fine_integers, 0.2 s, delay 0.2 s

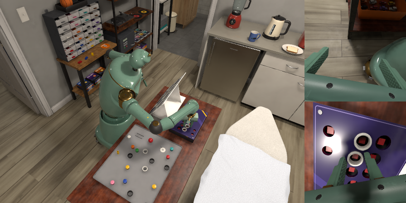R 628 -287 785, 0 0 -100, -100 2 0, 38. L 209 352 558, 49 -42 -77, -65 -76 0, 110. Base. Camera 403 -1207 1930, -4 71 -71, 100 8 3
62750,-28672,78508,22022,-22386,39,3844,20940,35241,55803,25802,-9586,9355,11000,0,0,0

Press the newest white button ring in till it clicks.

62698,-28693,79249,22021,-22385,40,3809,20937,35241,55803,25803,-9588,9353,11000,4,11,3
